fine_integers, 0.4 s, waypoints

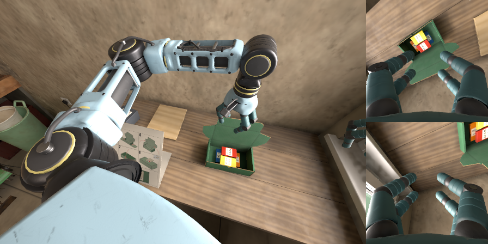R 583 -205 372, 21 2 -98, -6 100 1, 32, tips 19 -25 131, 19 24 131, -19 24 131, -19 -24 131. L 442 111 355, 7 -1 -100, 12 99 0, 41, tips 19 29 131, 19 -28 131, -19 -29 131, -19 28 131. Base. Head 40 50. Camera 112 51 704, 49 41 -77, 64 -77 0
58264,-20496,37171,-834,29273,178,3223,1862,-2452,13084,1857,2392,13064,-1857,2396,13098,-1857,-2397,13111,44248,11105,35454,1780,30634,-38,4062,1858,2875,13071,1857,-2807,13057,-1857,-2857,13065,-1857,2822,13060,0,0,0,6975,8732

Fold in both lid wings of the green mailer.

58398,-20588,37065,-837,29287,164,3235,1862,-2381,13105,1857,2429,13072,-1857,2349,13111,-1857,-2423,13118,44386,11017,35396,1779,30647,-20,4068,1858,2930,13083,1857,-2845,13063,-1857,-2894,13071,-1857,2860,13066,-635,-8527,2287,6949,8728
